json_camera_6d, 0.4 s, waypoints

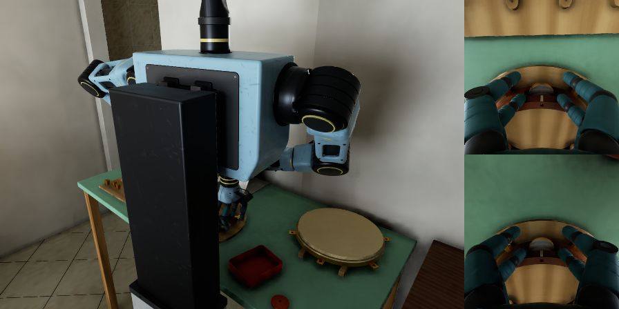R -6 217 1030, 1 93 37, -67 28 -68, 56, tips 19 -36 131, 19 36 131, -19 32 131, -19 -32 130. L -225 140 1212, 0 92 39, 67 -29 69, 56, tips 19 36 131, 19 -36 131, -19 -32 131, -19 32 131. Base. Camera 651, 0 -92 -38
{"right": {"position": [-0.006, 0.217, 1.030], "rotation": [0.740, 0.240, -0.629, -0.673, 0.283, -0.683], "gripper": 0.056, "thumb": [0.019, -0.036, 0.131], "index": [0.019, 0.036, 0.131], "middle": [-0.019, 0.032, 0.131], "ring": [-0.019, -0.032, 0.130]}, "left": {"position": [-0.225, 0.140, 1.212], "rotation": [-0.745, -0.260, 0.614, 0.667, -0.286, 0.688], "gripper": 0.056, "thumb": [0.019, 0.036, 0.131], "index": [0.019, -0.036, 0.131], "middle": [-0.019, -0.032, 0.131], "ring": [-0.019, 0.032, 0.131]}, "base": [0.000, 0.000, 0.000]}

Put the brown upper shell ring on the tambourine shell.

{"right": {"position": [0.003, 0.211, 1.019], "rotation": [0.740, 0.242, -0.627, -0.672, 0.283, -0.684], "gripper": 0.055, "thumb": [0.019, -0.036, 0.131], "index": [0.019, 0.036, 0.131], "middle": [-0.019, 0.034, 0.131], "ring": [-0.019, -0.034, 0.131]}, "left": {"position": [-0.232, 0.128, 1.215], "rotation": [-0.745, -0.257, 0.616, 0.667, -0.286, 0.688], "gripper": 0.056, "thumb": [0.018, 0.037, 0.131], "index": [0.019, -0.036, 0.131], "middle": [-0.019, -0.034, 0.131], "ring": [-0.019, 0.035, 0.131]}, "base": [0.000, 0.000, 0.000]}
